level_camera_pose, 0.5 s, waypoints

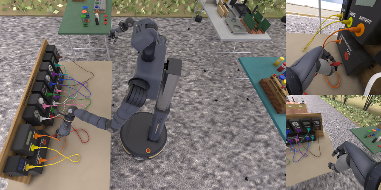R -206 943 1187, -27 85 -46, -86 0 51, 14, tips 15 26 124, 15 67 125, 7 44 75, -9 40 66, -21 39 60. L -549 1196 446, -68 71 -15, -21 0 98, 2, tips 16 -35 124, 16 -59 125, 7 -45 63, -10 -43 56, -22 -42 51. Base. Camera 2057, 5 82 56, 100 -6 0
R448736547473585454414500551014t500500500i500500500m500500500r500500500l500500500 L363799362432571485479500598002t500500500i500500500m500500500r500500500l500500500 B500500500

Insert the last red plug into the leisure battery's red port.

Rl499500500 L356801351431571485479500598000t502485495i502514495l501501500
